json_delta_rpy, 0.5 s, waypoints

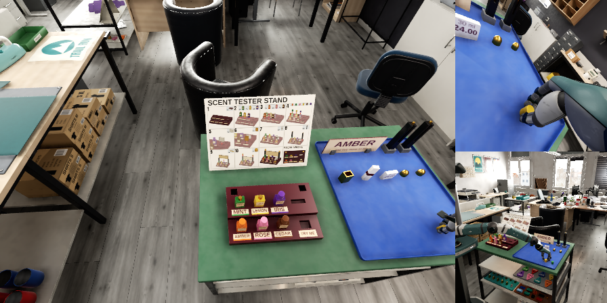R 706 448 25, 0 0 -100, 83 56 0, 15, tips 15 31 126, 21 61 126, 4 61 126. Base. Head 87 53. Camera -56 248 776, 3 61 -80, 100 -5 0

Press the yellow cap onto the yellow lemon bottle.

{"arm": {"position": {"x": -16.2, "y": 2.9, "z": 19.5}, "rotation": {"roll": 0.0, "pitch": 0.1, "yaw": 0.5}, "grip": 0.00, "thumb": {"thumb_x": 3.2, "thumb_y": 31.4, "thumb_z": -14.5}, "index": {"index_x": -1.0, "index_y": -19.2, "index_z": -9.4}, "middle": {"middle_x": -0.2, "middle_y": -9.7, "middle_z": -5.8}}}
